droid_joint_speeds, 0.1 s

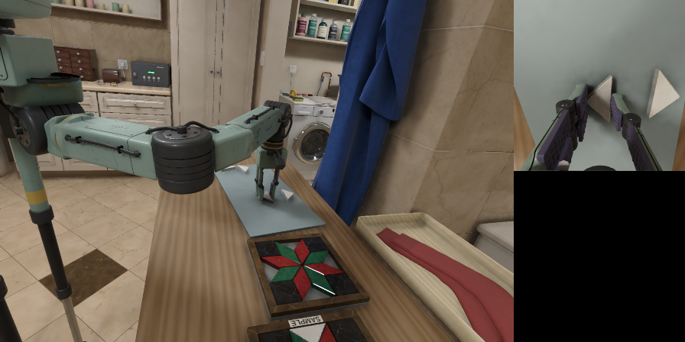R joints 48 92 -86 98 93 -94 -39, 750 6 33, 0 0 -100, 100 -2 0, 29. Torso joints 617. Base. Camera 468 -664 422, 31 86 -40, 95 -30 10

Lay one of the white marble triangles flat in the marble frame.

[0.00, 0.01, 0.01, 0.00, 0.01, -0.01, 0.00, 0.82, 0.000, 0.000, 0.000, 0.00]
